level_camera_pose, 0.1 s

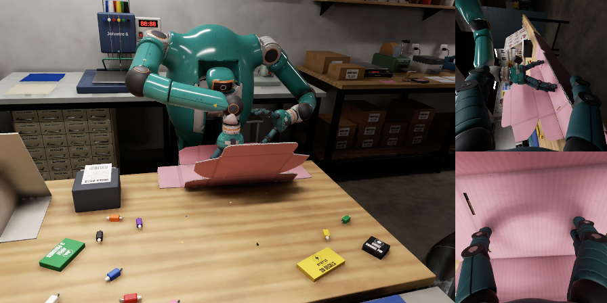R 34 549 1013, 0 100 -1, 98 0 21, 126, tips 0 -76 145, 12 75 146, -12 75 146. L 140 450 1165, -83 18 -53, 16 98 9, 126, tips 0 75 146, 12 -74 147, -12 -74 147. Base. Camera 564, 2 43 90, 100 -5 0
R509637503500600499598500521126t500500500i500500500m500500500 L535613541417518447516598509126t500500500i500500500m500500500 B500500500

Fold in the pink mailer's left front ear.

R508640503500600500598500522119t500508503i500496502m500498501 L539614545417518448516598509126
